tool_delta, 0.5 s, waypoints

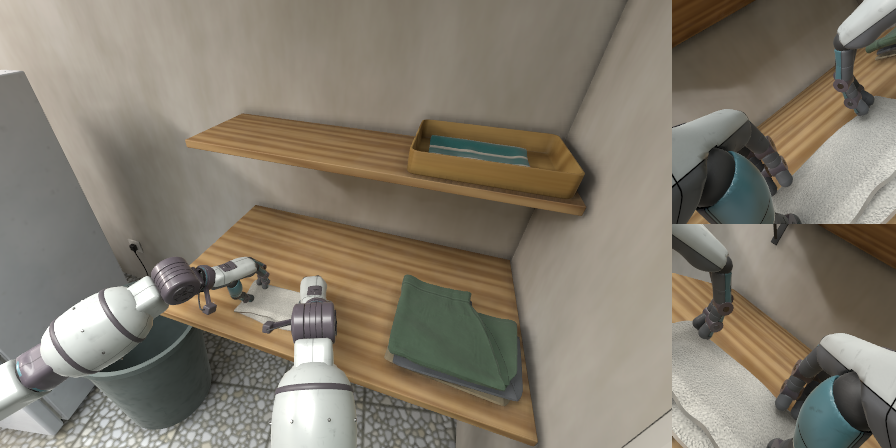R -49 691 587, 0 94 34, 2 -34 94, 32, tips 21 33 152, 30 85 155, 6 86 154. L -219 691 647, 21 94 27, -59 34 -73, 31, tips 21 -34 153, 30 -85 155, 5 -85 154. Base. Camera 1504, 1 57 82, 100 -2 0

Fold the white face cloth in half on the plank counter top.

R513461488500500500506t501494502i500499500 L515538489500500500508t501509501 B500500500
